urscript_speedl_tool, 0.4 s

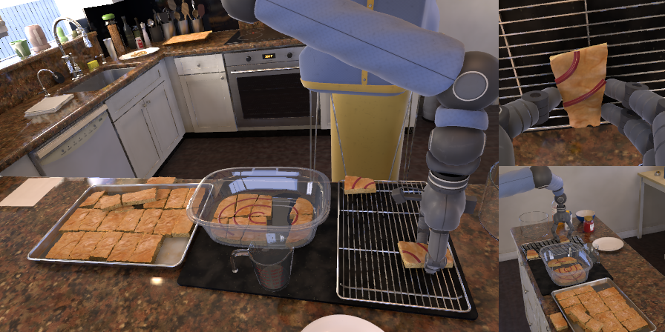R 292 569 452, 0 100 0, 40 0 92, 45, tips 0 -35 176, 15 33 178, -15 33 178. Base. Camera 615, -9 55 83, 99 15 0

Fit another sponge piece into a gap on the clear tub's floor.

speedl(in_tool([0.020, 0.000, -0.150, 0.06, -0.03, 0.26]), a=5)
rq_move(186)
set_thumb([0.000, 0.000, 0.000])
set_index([0.000, 0.000, 0.000])
set_middle([0.000, 0.000, 0.000])
set_base([0.000, 0.000, 0.000])
